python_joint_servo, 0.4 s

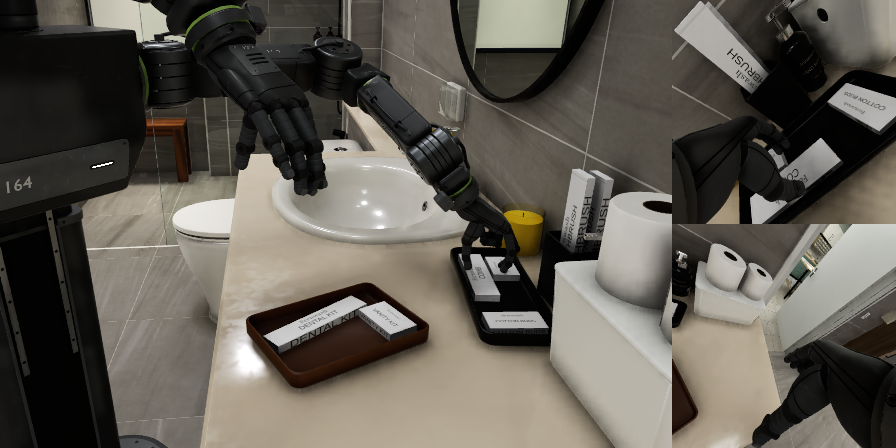R joints 134 14 -114 101 -87 67 -95, 507 23 1088, 0 0 -100, 100 0 0, 81, tips 13 -10 103, 18 89 104, 3 90 105, -11 90 102, -24 88 86. L joints 92 70 -113 93 51 -55 78, 548 460 832, -1 -1 -100, -80 -59 1, 43, tips 13 -11 105, 20 -67 105, 5 -67 105, -9 -34 55, -18 -33 50. Torso joints 661. Camera 877 -356 1249, -57 73 -38, 78 62 1
right.servo_j([2.335, 0.241, -1.981, 1.757, -1.523, 1.176, -1.658])
right.gripper.move(0.081)
right.move_thumb(0.013, -0.010, 0.103)
right.move_index(0.018, 0.089, 0.104)
right.move_middle(0.003, 0.090, 0.105)
right.move_ring(-0.011, 0.090, 0.102)
right.move_little(-0.024, 0.088, 0.086)
left.servo_j([1.610, 1.229, -1.967, 1.627, 0.892, -0.964, 1.358])
left.gripper.move(0.043)
left.move_thumb(0.013, -0.011, 0.105)
left.move_index(0.020, -0.067, 0.105)
left.move_middle(0.005, -0.067, 0.105)
left.move_ring(-0.009, -0.034, 0.055)
left.move_little(-0.018, -0.033, 0.050)
torso.move(0.661)

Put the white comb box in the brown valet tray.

left.servo_j([1.593, 1.219, -1.969, 1.616, 0.868, -0.959, 1.385])
left.move_thumb(0.013, -0.012, 0.105)
left.move_index(0.020, -0.068, 0.105)
left.move_middle(0.005, -0.068, 0.105)
